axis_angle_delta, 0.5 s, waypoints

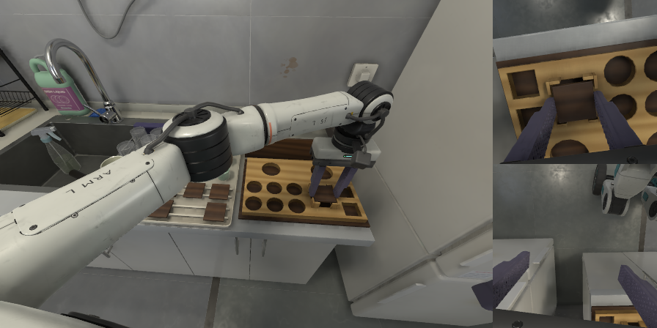R 270 -320 1000, 0 0 -100, 0 100 0, 128. L 514 -114 857, 1 0 -100, -17 99 0, 55. Base. Camera 150 19 1270, 70 17 -69, 23 -97 0

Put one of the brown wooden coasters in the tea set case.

right position: 0.0 0.0 0.0
left position: 0.0 0.0 -2.1; rotation: -0.70 -0.68 -0.21 0.1; gripper: 4.5
